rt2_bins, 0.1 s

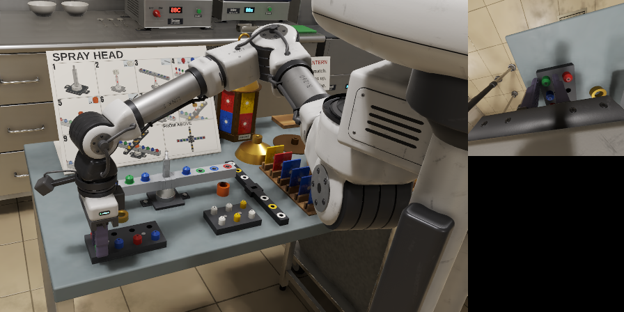R 645 131 31, 0 1 -100, 93 -37 -1, 26. Base. Camera 45 507 590, 56 -69 -46, -75 -66 9

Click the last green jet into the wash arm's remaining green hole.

0 128 128 128 128 128 128 254 128 128 128
